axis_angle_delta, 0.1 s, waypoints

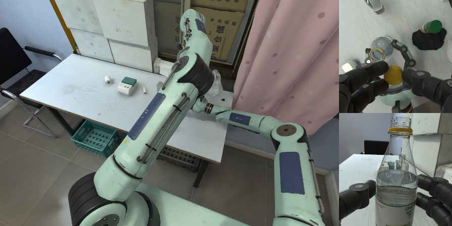R 724 220 117, 21 98 -5, 98 -21 0, 53, tips 0 -37 176, 15 38 178, -15 38 178. L 747 190 256, 0 0 -100, 90 -44 0, 19, tips 0 21 175, 15 -19 177, -15 -22 177. Camera 41 26 852, 58 22 -78, 35 -94 0

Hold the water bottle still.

right position: 0.1 -0.4 0.4; gripper: 3.8; thumb: 0.0 3.2 -1.1; index: 0.0 -2.6 -0.7; middle: 0.0 -2.7 -0.7
left position: 0.0 0.0 0.1; rotation: 0.04 0.02 -1.00 0.3; gripper: 0.4; thumb: 0.0 -2.8 -1.3; index: 0.0 2.2 -0.9; middle: 0.0 2.5 -1.0
